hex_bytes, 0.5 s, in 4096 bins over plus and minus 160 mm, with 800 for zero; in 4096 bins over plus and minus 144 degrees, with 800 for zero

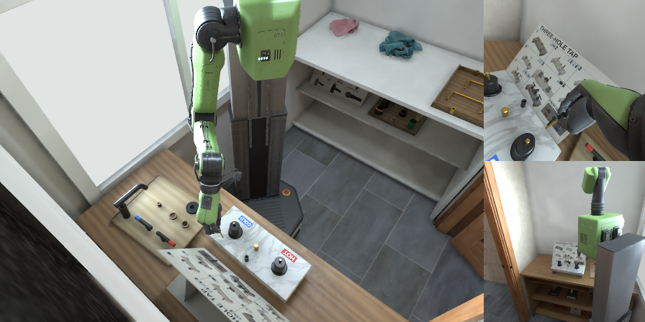R -114 954 477, 11 99 -2, -29 1 -96, 5, tips 15 37 124, 24 59 126, 6 56 125, -10 43 56. Camera 1160, -3 79 62, 100 3 0

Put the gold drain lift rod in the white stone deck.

C839C385A8087B76D2FFF800800800800800800800800800800800800
